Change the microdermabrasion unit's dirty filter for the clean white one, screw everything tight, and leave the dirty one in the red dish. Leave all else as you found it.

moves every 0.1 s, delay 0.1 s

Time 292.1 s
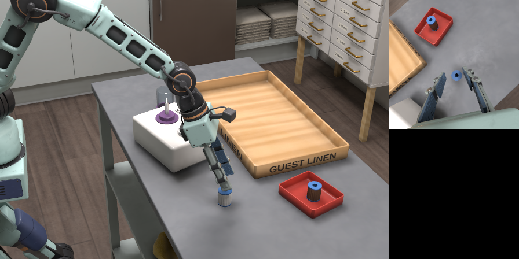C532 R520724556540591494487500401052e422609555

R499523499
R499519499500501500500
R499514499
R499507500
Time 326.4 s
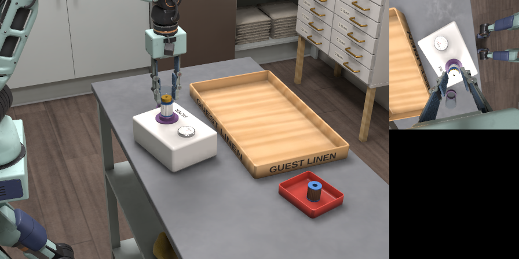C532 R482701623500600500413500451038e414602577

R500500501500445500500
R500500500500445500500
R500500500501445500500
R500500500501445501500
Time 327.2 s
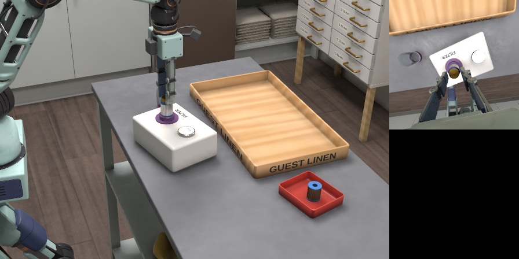C532 R482701623500600500548500412038e419605569

hold
hold
R500500500500500500462
hold
hold
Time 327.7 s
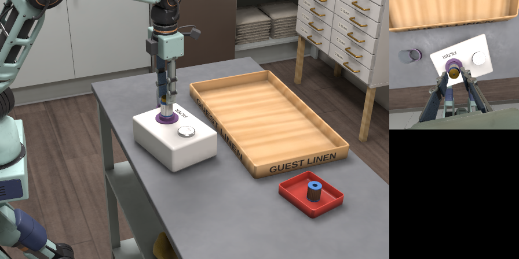C532 R482701624500600500550500414036e419605568

hold
hold
hold
R500500500500502500500
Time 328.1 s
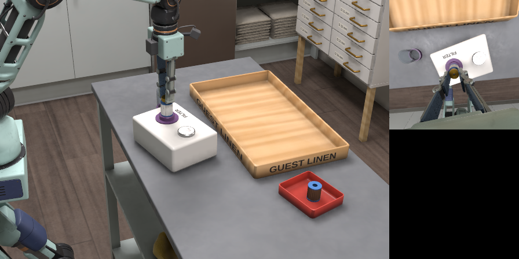C532 R482701624500600500550500414025e419605568

R500500500500505500500
R500500500500514500500
R500500500500533500500
R500500500500549500500
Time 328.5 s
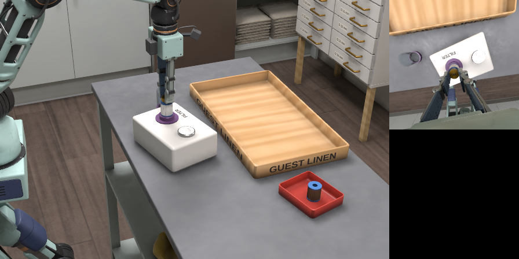C532 R482701624500600500541500409025e419605569

R500500500500554500500
R500500500499555500500
R500500500499555500500
R500500500499555500500
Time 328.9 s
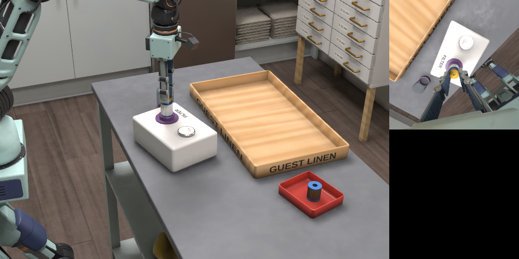C532 R482701624500600501455501411025e415603575

R500500500499554500500
R500500500499555500500
R500500500499556500500
R499500500499555500500
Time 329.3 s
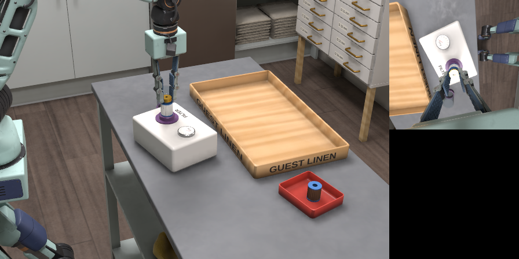C532 R482701624500600501407501464025e413602578

R499500500499555500500
R499500500499556501500
R499500500499555501500
R499500500499555501500
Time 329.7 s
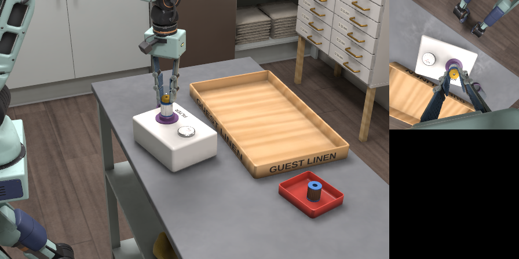C532 R482701624501600501411500545025e411601581

R499500500499554500500
R499500500499555500500e500500503
R499500500499554500500
R499500500499554500500
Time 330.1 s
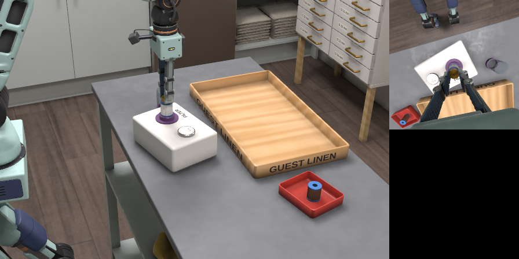C532 R482701624500600500474500597025e410601584

R499500500499555500500
R499500500499556500500
R499500500499555500500
R500500500499555500500
